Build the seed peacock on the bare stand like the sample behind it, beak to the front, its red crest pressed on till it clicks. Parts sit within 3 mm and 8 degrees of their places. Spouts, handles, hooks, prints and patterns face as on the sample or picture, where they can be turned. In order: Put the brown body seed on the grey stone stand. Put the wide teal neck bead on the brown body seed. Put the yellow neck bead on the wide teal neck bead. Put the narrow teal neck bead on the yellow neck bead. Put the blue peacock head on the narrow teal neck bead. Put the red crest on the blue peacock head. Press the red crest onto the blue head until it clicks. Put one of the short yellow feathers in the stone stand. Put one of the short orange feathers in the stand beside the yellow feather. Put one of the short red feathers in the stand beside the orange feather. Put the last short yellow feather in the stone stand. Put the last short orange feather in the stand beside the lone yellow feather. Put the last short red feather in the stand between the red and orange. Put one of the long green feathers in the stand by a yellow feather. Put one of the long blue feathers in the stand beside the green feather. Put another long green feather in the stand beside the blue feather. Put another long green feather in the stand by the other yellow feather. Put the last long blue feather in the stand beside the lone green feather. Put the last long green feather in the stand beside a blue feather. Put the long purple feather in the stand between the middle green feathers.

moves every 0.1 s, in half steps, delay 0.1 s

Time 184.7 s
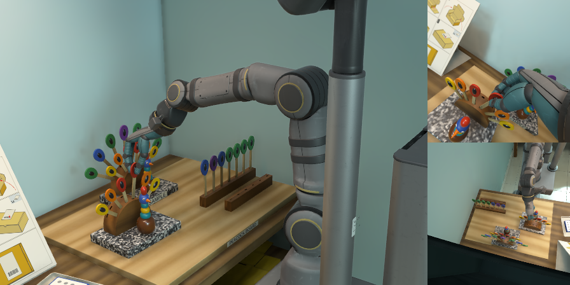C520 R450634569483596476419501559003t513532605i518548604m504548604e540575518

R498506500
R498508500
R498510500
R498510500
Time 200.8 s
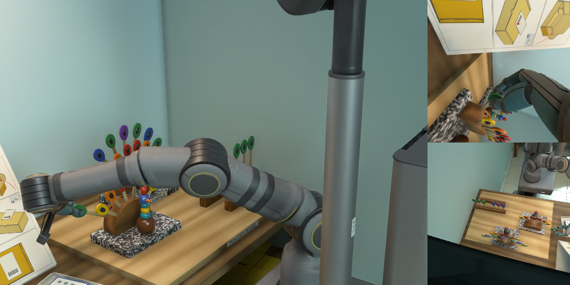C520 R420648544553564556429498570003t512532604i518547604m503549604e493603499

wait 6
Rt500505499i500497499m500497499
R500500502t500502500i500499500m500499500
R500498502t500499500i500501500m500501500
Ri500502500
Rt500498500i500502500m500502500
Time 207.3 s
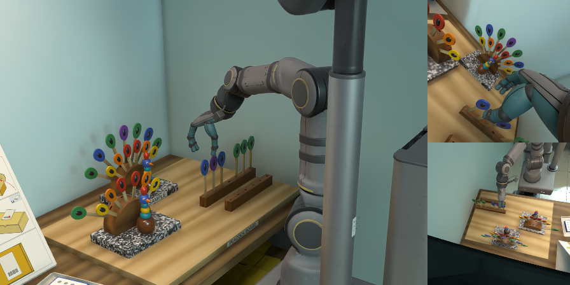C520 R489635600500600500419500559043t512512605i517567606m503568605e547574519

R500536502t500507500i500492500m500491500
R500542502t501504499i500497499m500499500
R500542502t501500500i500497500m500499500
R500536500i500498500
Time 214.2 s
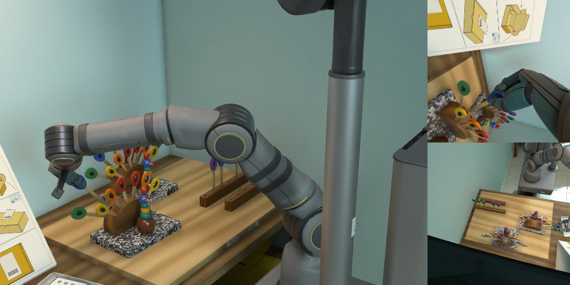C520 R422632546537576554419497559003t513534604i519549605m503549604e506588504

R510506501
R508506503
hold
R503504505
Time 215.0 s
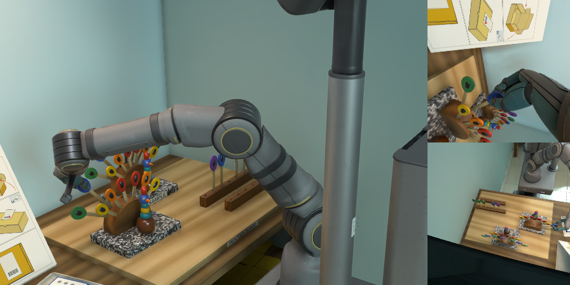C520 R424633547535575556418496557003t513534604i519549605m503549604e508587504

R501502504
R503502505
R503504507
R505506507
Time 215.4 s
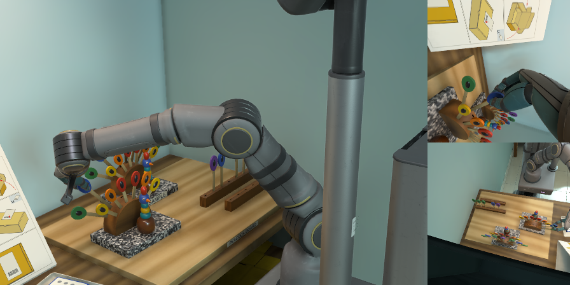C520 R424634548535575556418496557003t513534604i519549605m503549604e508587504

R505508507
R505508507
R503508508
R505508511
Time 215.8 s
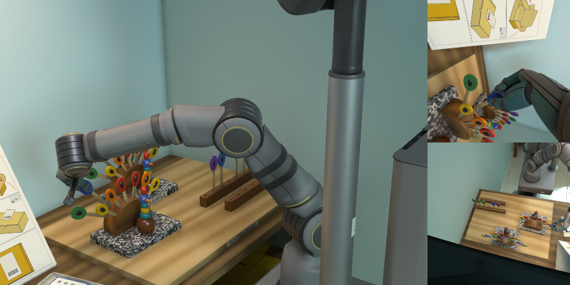C520 R425636549535575556418496557003t513534604i519549605m503549604e509586504

R505508511
R505508509
R503506507
R503504505
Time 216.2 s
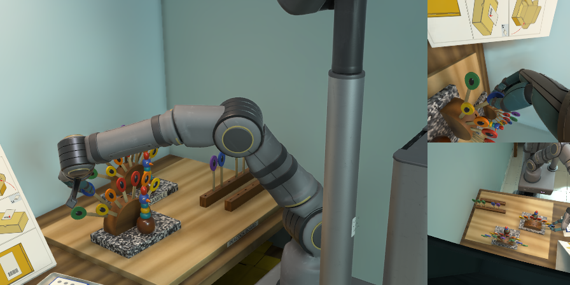C520 R426637550535575556418496557003t512534604i519549605m503549604e509586504

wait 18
Rt500509497
Rt500504499i500499500m500498500
Rt500499500i500501500m500501500
Rt500499500
Rt500498500i500502500m500502500
R500498502t500498500i500503500m500503500
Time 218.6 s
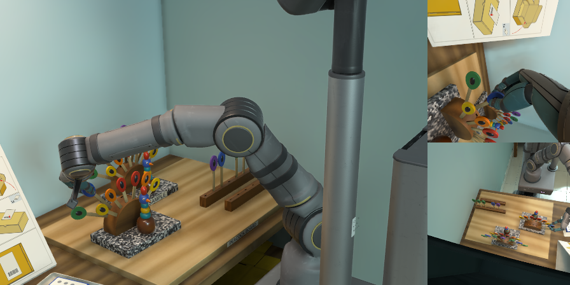C520 R426638550535575556418496557006t513532605i519551605m503551605e509586504

R500498502t500495500i500505500m500505500
Rt500488500i500510500m500510500
Rt500483500i500514500m500515500
Rt500483499i499515500m500515500
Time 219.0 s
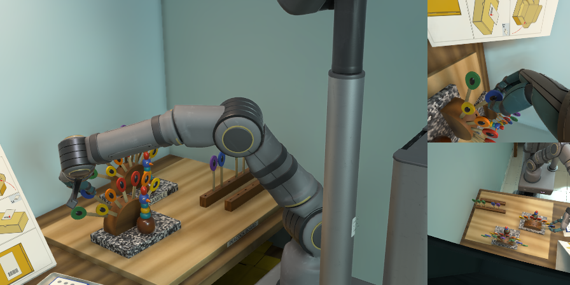C520 R426638550535575556418496557031t512519605i519563605m503563605e509586504

Rt500488499i499509500m501509500
Rt500493500
hold
hold
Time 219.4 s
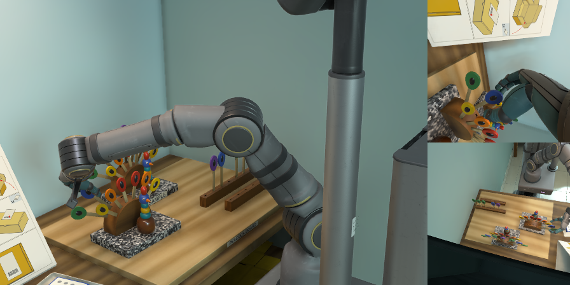C520 R426637550535575556418496557047t512509605i518569605m504569605e509586504

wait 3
R500498502
R500498500
R498494498
R497490495
R494482489
R490476484
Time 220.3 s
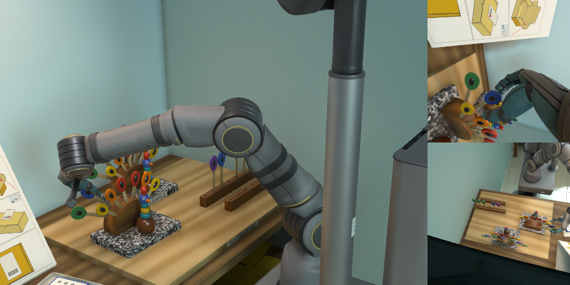C520 R425636549535575556418496557047t512509605i518569605m504569605e509586504

R492468487498500502500
R497464495497500504500
R511462520493500505500
R528464544489500506500
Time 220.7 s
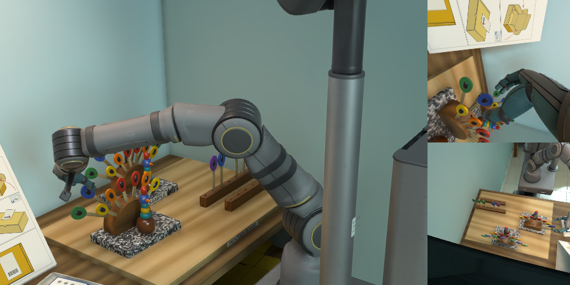C520 R424630548534577555418496557047t512509605i518569605m504569605e509586504

R548470572487502508500
R562476588484502510500
R573482595482500512500
R579488596480500511500
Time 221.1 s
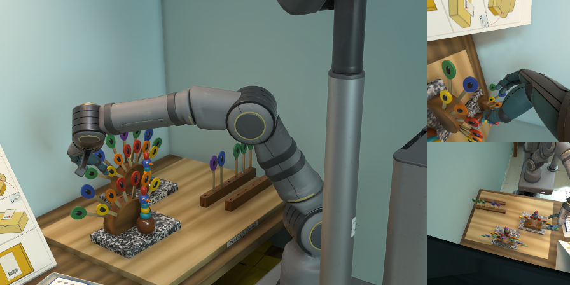C520 R433626560530582548418496558047t512509605i518569605m504569605e520579511

R583492595480500511500
R586498591482500512500
R588502590482500512500
R590506588482500512500
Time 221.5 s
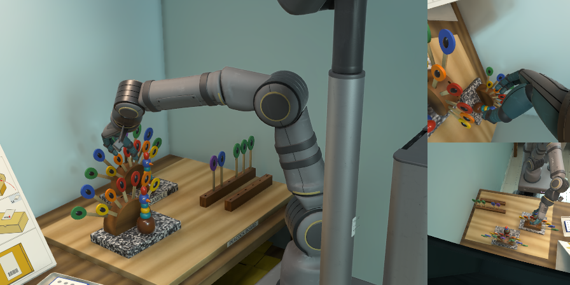C520 R450625578522590537418497558047t512509605i518569605m504569605e534575516

R591508586480502511500
R593510584480502509500
R593512582480500509500
R593514582482500512500
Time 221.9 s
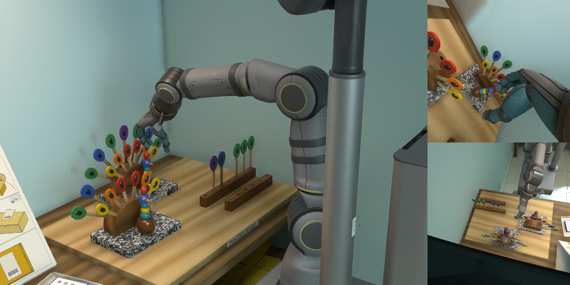C520 R465627591517595526419498559047t512509605i518569605m504569605e542574518

R593514580482500512500
R593516580482500512500
R593516580482500512500
R593516582482500512500
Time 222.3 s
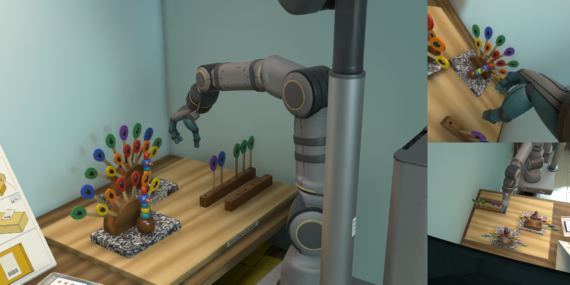C520 R483630606510598515419499559047t512509605i518569605m504569605e541575520

R591514582482500512500
R589514582484500510500e437524558
R584514577487500508500e446528567
R573512567491500507500e462530567
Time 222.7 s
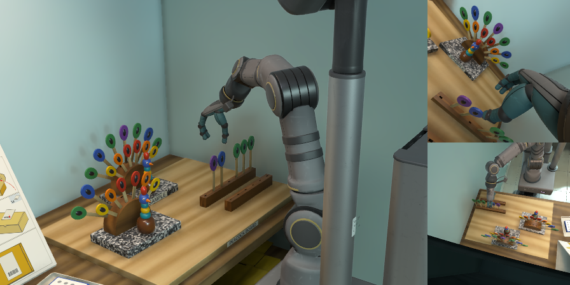C520 R502633622502600503419500559047t512509605i518569605m504569605e531578530

R555508550493500505500
R537506536
R519504519
R509502509
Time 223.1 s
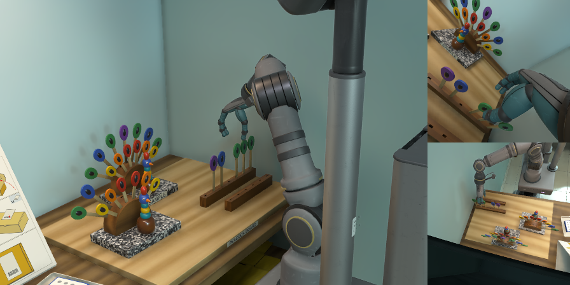C520 R511634629500600500419500559047t512509605i518569605m504569605e528582538

hold
hold
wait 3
R496500497
hold
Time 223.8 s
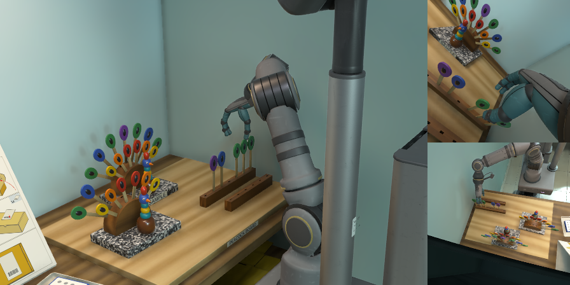C520 R511634629500600500419500559047t512509605i518569605m504569605e528582539

hold
hold
R500504500t500503500i500498500m500499500
R500512500t500509500i500493500m500493500
R502524502t500513500i500488500m500489500
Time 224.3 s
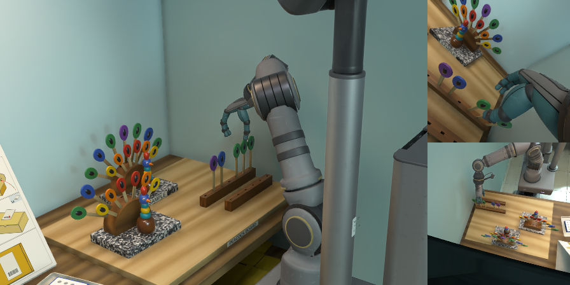C520 R511635629500600500419500559043t512512605i518567605m504568605e528582538

R502536502t500511500i500488500m500489500
R502542502t500503499i500498500m500499500
R500542500t501507498i500496499m500498500
R500534500t500502500i500498500m500497500
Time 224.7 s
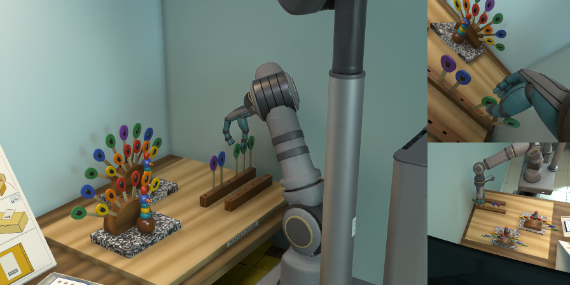C520 R511643629500600500419500559023t513523604i518557605m504560605e528583539

R500522500t500503500i500496500m500498500
R500512500t500505499i500496499m500498499
Rt500499500i500501500m499500500
Rt500502500i500498500m500499500
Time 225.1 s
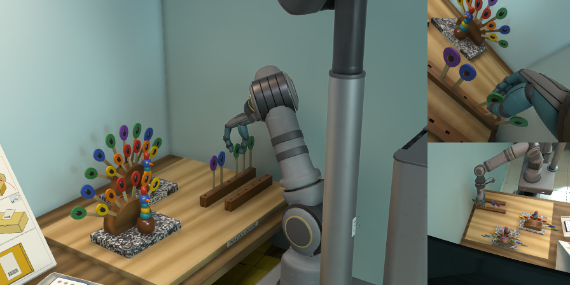C520 R511645629500600500419500559017t513526604i518554605m504557604e528583540

Rt500497501i500502501
Rt500501500i500499500m500500501
Rt500503500i500498500m500497500
Ri501497500
Rt500504500i501497500m500496499
Rt500504500i500496499m500496499
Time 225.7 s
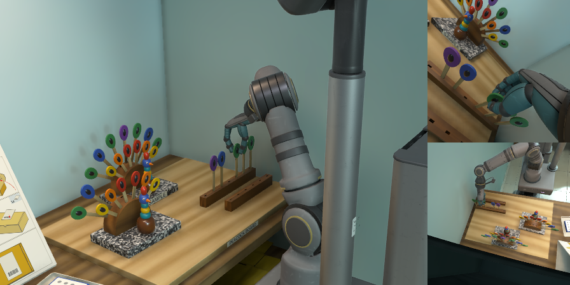C520 R511645629500600500419500559012t513528604i518552605m504554605e528583540

Rt500504500i500496499m500496499
Rt500505500i499496499m500496499
Rt501505499i500496499m500496499
Rt501506499m500496499
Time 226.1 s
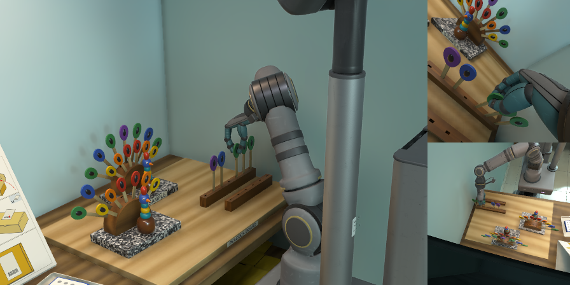C520 R511645629500600500419500559006t513531604i518549604m504550604e528583540

Rt501508498i500496499m500496499
Rt500508498
Rt500509497
Rt499509497
hold
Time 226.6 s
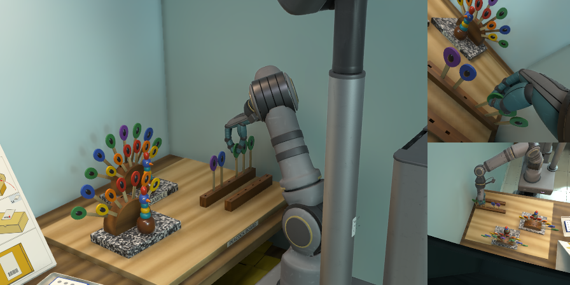C520 R511645629500600500419500559004t513533604i518548605m503549604e528583540

hold
R500494500
R500486500
R500474502
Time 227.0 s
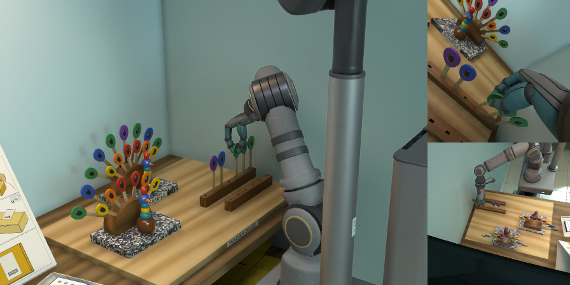C520 R511644629500600500419500559004t513533604i518548605m503549604e528583539

R500464502
R498454500
R490448497
R475450490
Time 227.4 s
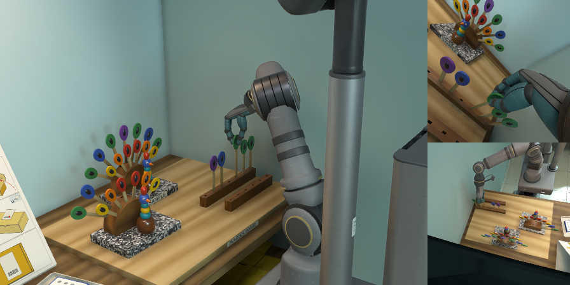C520 R510637629500600500419500559004t513533604i518548605m503549604e529582538

R454456481502500500500
R430464468504500499500
R412468453505500497500
R401468441507500495500
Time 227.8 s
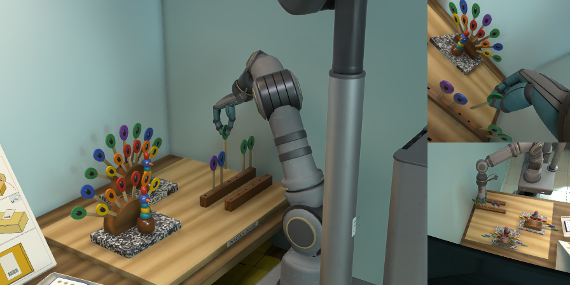C520 R497629622502600502419500559004t513533604i518548605m503549604e529579532

R399466431509502493500e510482443
R402464425509502493500
R404464421509502493500
R407466418509500493500
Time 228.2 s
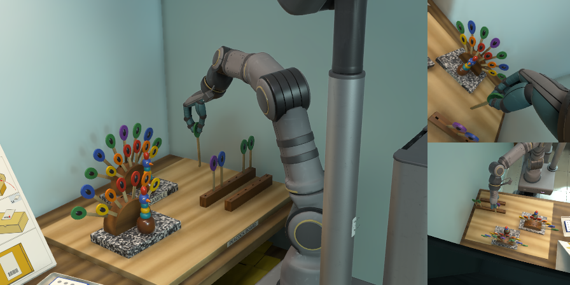C520 R481623611506600507420500560004t513533604i518548605m503549604e532576522

R407468414511500492500
R408470412511502492500
R410472412511502494500
R412476410509502493500
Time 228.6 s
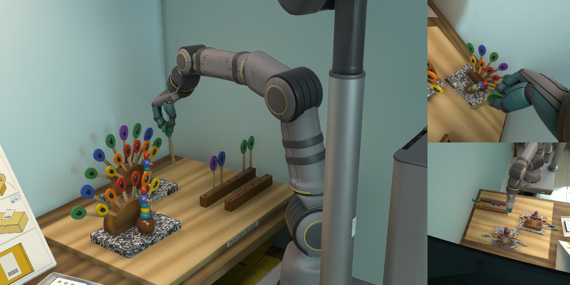C520 R461617593511598515420500561004t513533604i518548605m503549604e535575518

R412482408509502493500
R412488407509502491500
R413496405509502491500
R415508405509500493500
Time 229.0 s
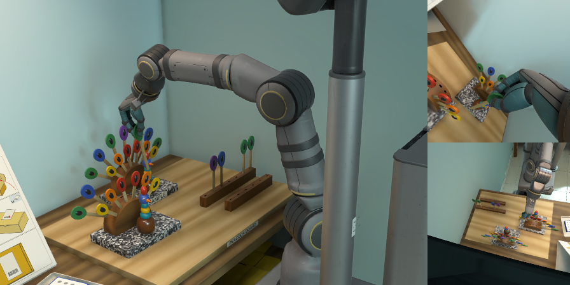C520 R445615575517596521421500562004t513533604i518548605m503549604e528576514

R416518407509500493500
R425526418509500495500
R435530430507502495500e447526462
R455526451505500497500
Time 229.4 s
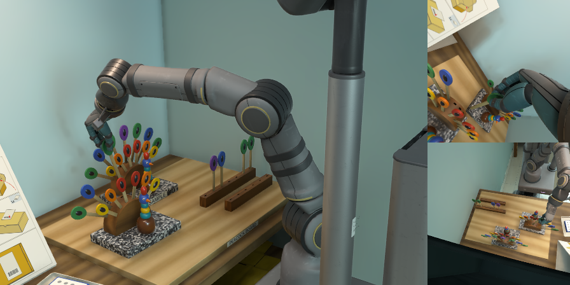C520 R431619561521594526422500562004t513533604i518548605m503549604e518580508

R470518467502500498500
R486510486
hold
hold
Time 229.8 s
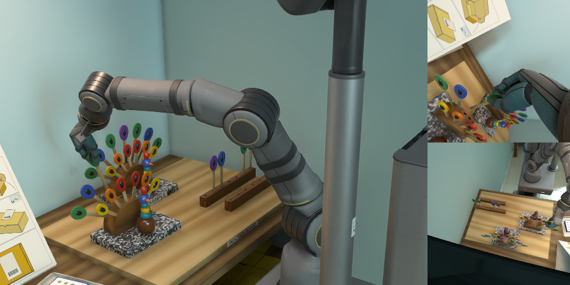C520 R429621558521594527422500562004t513533604i518548605m503549604e515582505

hold
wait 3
R503498505
hold
hold
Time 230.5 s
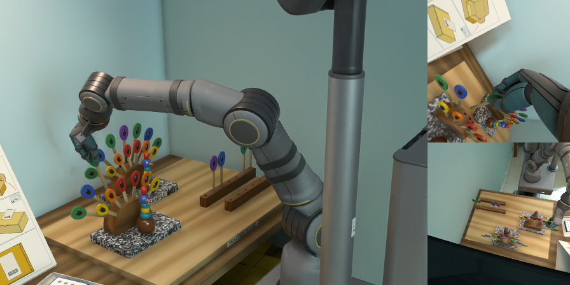C520 R429621558521594527422500562004t513533604i518548605m503549604e515582505

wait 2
R502504500500502500500
R504506499
R507508497500502498500
R508508499502502498500
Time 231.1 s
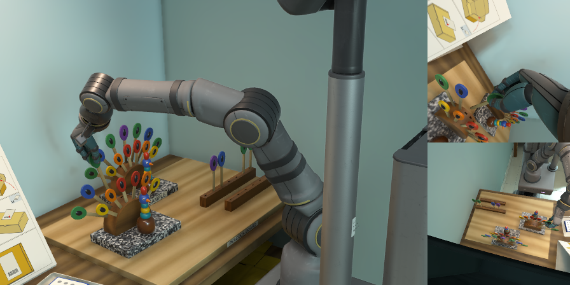C520 R429622557521594527422500563004t513533604i518548605m503549604e515582505

R508510499
R508510499500504500500
R508508499
R506508499500502498500
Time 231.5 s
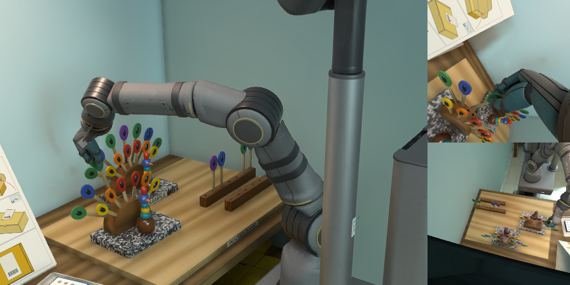C520 R431624557522594527423500564004t513533604i518548605m503549604e516582504

R504506501
R504506503
R501506504
R501504504
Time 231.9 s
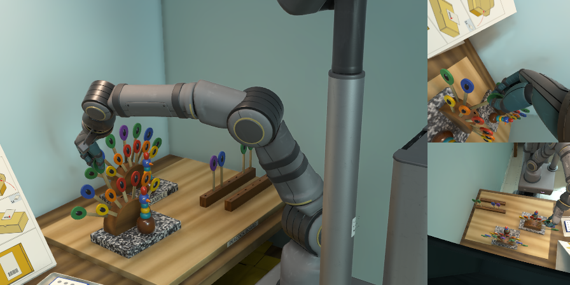C520 R432625557523593527424500564004t513533604i518548605m503549604e517582504

R501504504
R501504504
hold
R501504504
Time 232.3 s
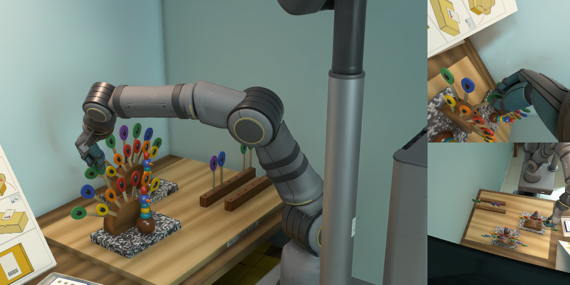C520 R432626557523593527424500564004t513533604i518548605m503549604e517582504

hold
R503504505
R503506505
R503510505
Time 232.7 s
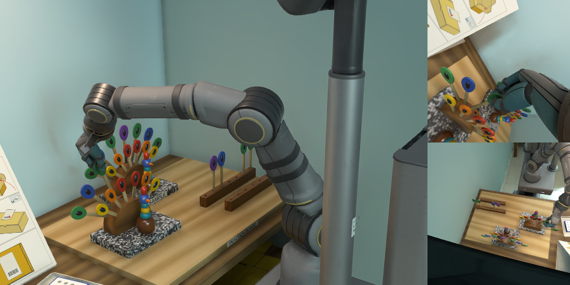C520 R432627558523593527424500564004t513533604i518548605m503549604e517581504

R501510504
R501510506
R501512506
R501512506
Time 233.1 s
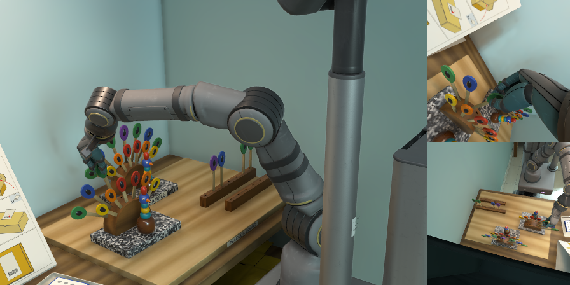C520 R432629558523593527424500564004t513533604i518548605m503549604e517581504

R501510506
R501508504
R501506504
hold
